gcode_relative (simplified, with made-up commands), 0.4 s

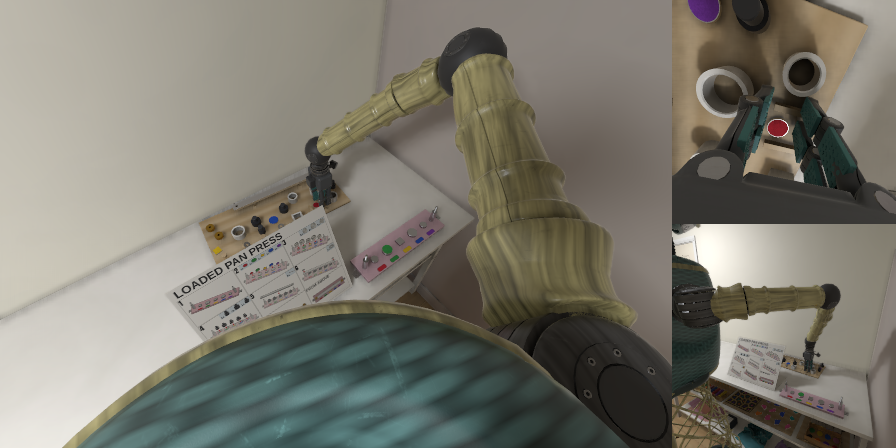R 797 -216 35, 0 0 -100, -98 -21 0, 34. Base. Head -20 54. Camera 118 -25 847, 55 -20 -81, -34 -94 0

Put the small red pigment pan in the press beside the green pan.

G91 G1 X-0.1 Y-0.9 Z-4.0 A-0.3 B-0.3 C-0.5 S20.1
